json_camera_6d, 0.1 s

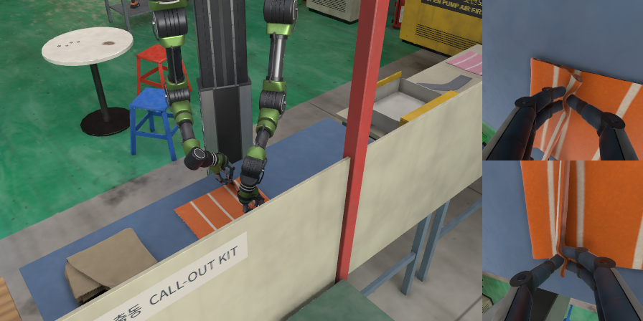R -54 81 2081, 38 60 70, -73 66 -17, 0, tips 0 -6 145, 12 8 146, -12 9 146. L 65 197 1921, 32 55 77, -70 69 -20, 0, tips 0 13 144, 12 -3 146, -12 -3 146. Base. Camera 1367, -4 -80 -60
{"right": {"position": [-0.054, 0.081, 2.081], "rotation": [0.566, 0.445, -0.694, -0.731, 0.661, -0.172], "gripper": 0.000, "thumb": [0.000, -0.006, 0.145], "index": [0.012, 0.008, 0.146], "middle": [-0.012, 0.009, 0.146]}, "left": {"position": [0.065, 0.197, 1.921], "rotation": [0.640, 0.476, -0.603, -0.698, 0.689, -0.196], "gripper": 0.000, "thumb": [0.000, 0.013, 0.144], "index": [0.012, -0.003, 0.146], "middle": [-0.012, -0.003, 0.146]}, "base": [0.000, 0.000, 0.000]}

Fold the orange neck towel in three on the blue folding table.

{"right": {"position": [-0.064, 0.098, 2.085], "rotation": [0.570, 0.447, -0.689, -0.717, 0.681, -0.151], "gripper": 0.000, "thumb": [0.000, 0.027, 0.122], "index": [0.012, -0.019, 0.131], "middle": [-0.012, -0.017, 0.132]}, "left": {"position": [0.054, 0.215, 1.924], "rotation": [0.635, 0.476, -0.609, -0.690, 0.704, -0.169], "gripper": 0.000, "thumb": [0.000, -0.017, 0.125], "index": [0.012, 0.023, 0.130], "middle": [-0.012, 0.021, 0.131]}, "base": [0.000, 0.000, 0.000]}
